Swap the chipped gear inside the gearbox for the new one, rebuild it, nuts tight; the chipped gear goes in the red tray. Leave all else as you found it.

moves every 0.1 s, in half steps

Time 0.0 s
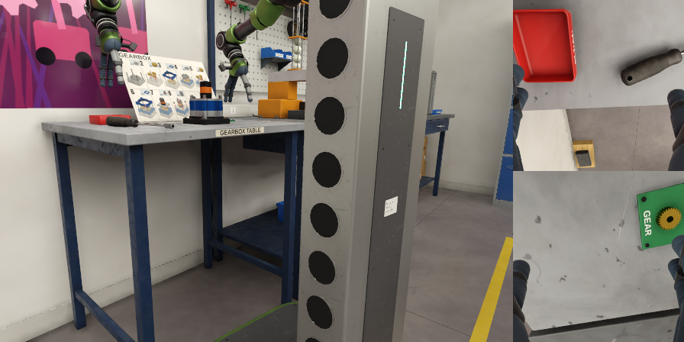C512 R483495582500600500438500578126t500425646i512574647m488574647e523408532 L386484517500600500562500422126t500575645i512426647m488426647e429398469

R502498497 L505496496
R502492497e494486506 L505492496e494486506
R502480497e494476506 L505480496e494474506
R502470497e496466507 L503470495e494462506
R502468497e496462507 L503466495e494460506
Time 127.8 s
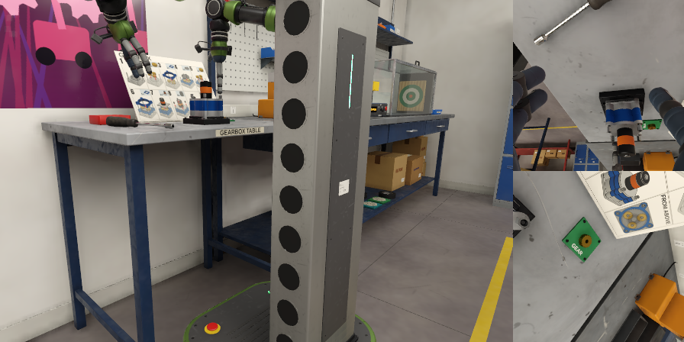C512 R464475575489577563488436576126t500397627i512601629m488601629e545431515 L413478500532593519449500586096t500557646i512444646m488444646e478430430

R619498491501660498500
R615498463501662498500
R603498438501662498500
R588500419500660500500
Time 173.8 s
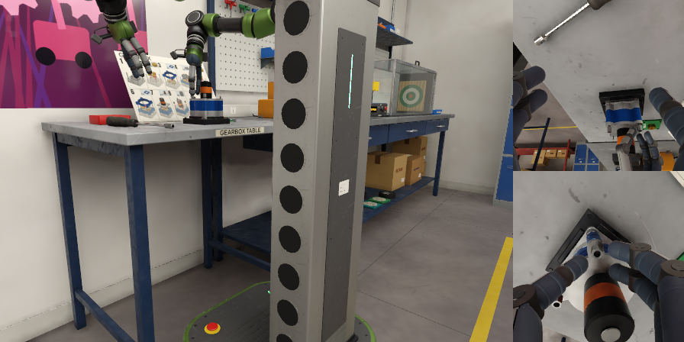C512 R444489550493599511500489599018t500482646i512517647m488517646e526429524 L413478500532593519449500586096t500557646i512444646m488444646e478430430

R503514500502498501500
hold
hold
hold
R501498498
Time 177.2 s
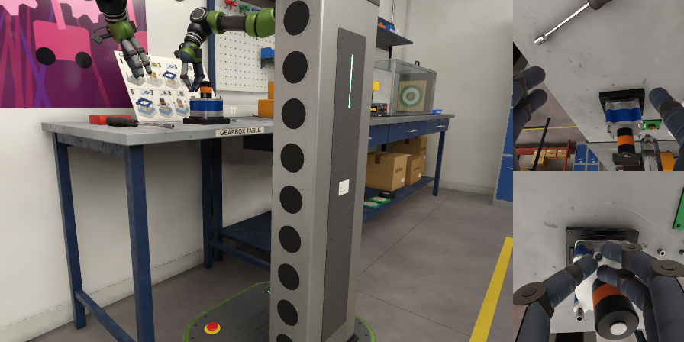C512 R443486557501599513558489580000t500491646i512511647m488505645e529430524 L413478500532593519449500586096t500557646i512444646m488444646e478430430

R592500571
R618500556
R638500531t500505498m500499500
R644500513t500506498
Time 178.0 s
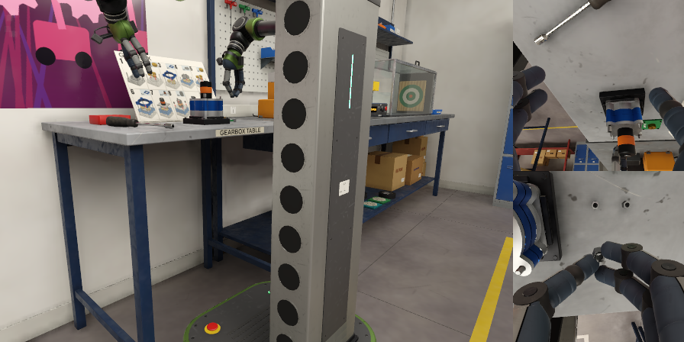C512 R480492566500599513562489578000t500492645i512511647m488503645e548430510 L413478500532593519449500586096t500557646i512444646m488444646e478430430

R516604499t500507497i500489495m500499499
R504604498t500505498i500490496
R501588498t500507497i500489495
R501566498t500508497i500488495m500498499
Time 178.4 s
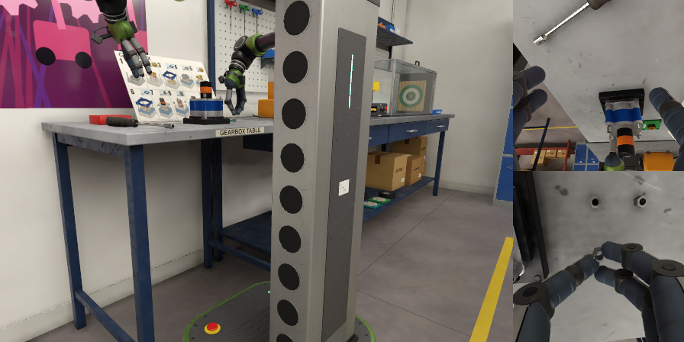C512 R481508567501599513561489578000t500492645i512511647m488503644e548431511 L413478500532593519449500586096t500557646i512444646m488444646e478430430

R502546497
R502532497
R501520498t500505498i500490496m500501500
Rt500502499i500492497m500503501
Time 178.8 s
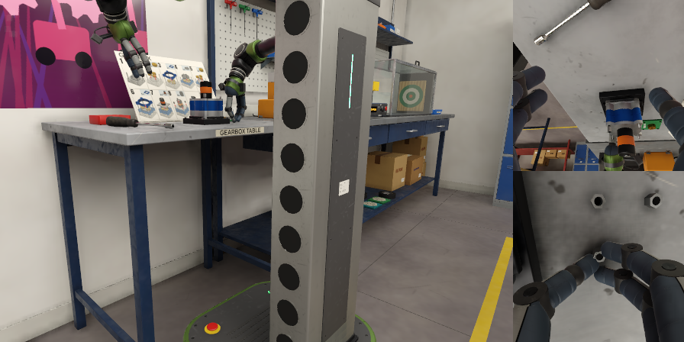C512 R481514566501599514561489578000t500492645i512511647m488503644e547431512 L413478500532593519449500586096t500557646i512444646m488444646e478430430

hold
Rt500503499m500501501
Rt500505498i500491496m500499500
Rt500506498i500490496
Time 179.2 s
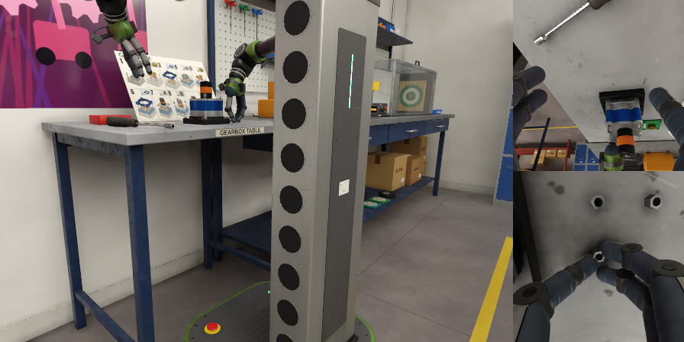C512 R481514566501599514561489578000t500491645i512511647m488504645e546431512 L413478500532593519449500586096t500557646i512444646m488444646e478430430

Rt500503499i500495498
Rt500499500i500500501m500501500
Rt500498500i500502500m500503500
Rt500497500i500502499m500504500
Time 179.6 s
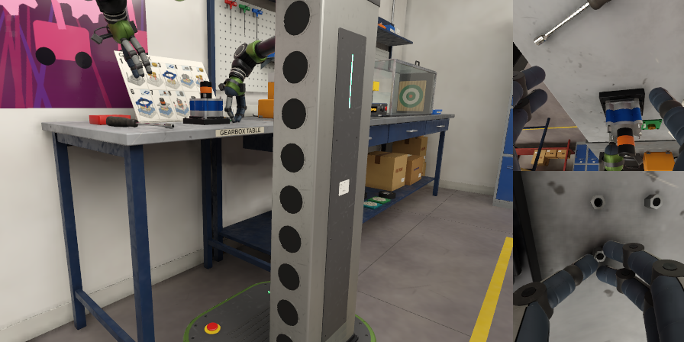C512 R481514566501599514561489578001t500491645i512513648m488505645e546431512 L413478500532593519449500586096t500557646i512444646m488444646e478430430

Rt500495500i500503499m500505500
Rt500491500i500506499m500508501
Rt500490501i500505500m500508502
Rt500491501i500502500m500507502
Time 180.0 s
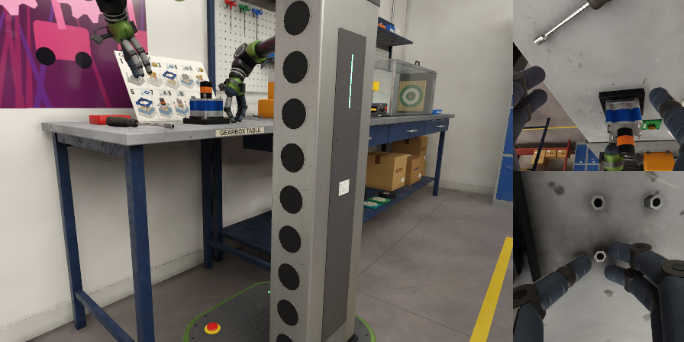C512 R481514567501599514561489578015t500484645i512518647m488513646e546431512 L413478500532593519449500586096t500557646i512444646m488444646e478430430

Rt500493501
Rt500494501
R501496498m500502500
R502484497
R501466498m500501500
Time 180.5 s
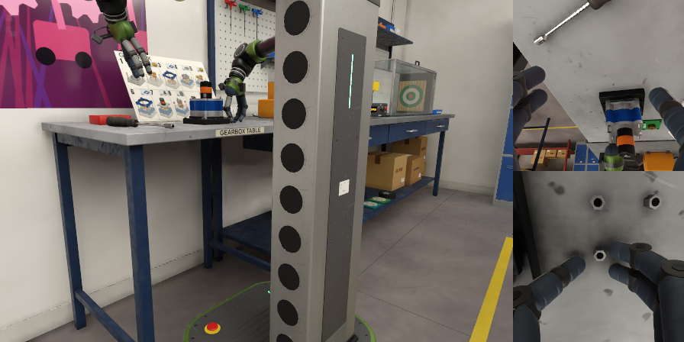C512 R481513566501599513561489578022t500478646i512518647m488517647e547431512 L413478500532593519449500586096t500557646i512444646m488444646e478430430

R501444498t500502500
R501426498t500504500
R501414498
R503408500
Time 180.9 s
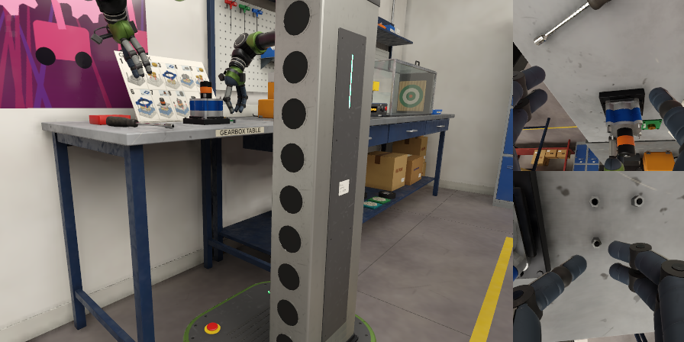C512 R481503566501599514561489578019t500481646i512517647m488517647e548430510 L413478500532593519449500586096t500557646i512444646m488444646e478430430

R503404500t500501500
R497414485500502500500
R486430456498506499500
R473454424498508499500
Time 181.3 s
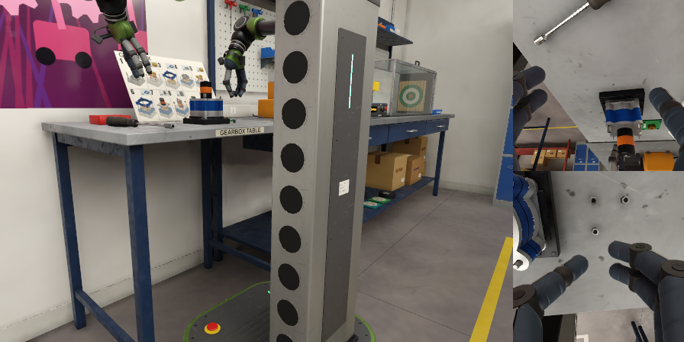C512 R480489565501599514562489577018t500482646i512518647m488517647e550430508 L413478500532593519449500586096t500557646i512444646m488444646e478430430

R464474396500510500500
R455490384500512500500
R449496380499510502500
R438500391499514502500
